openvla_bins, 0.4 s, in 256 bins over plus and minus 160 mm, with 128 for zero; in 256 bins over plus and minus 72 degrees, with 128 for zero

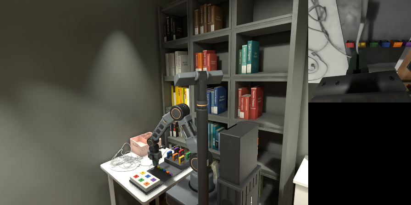R 13 461 1320, 11 97 23, 78 6 -63, 3. Base. Camera 762, -6 -98 -18

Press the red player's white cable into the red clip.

151 131 152 126 125 129 9 128 128 128
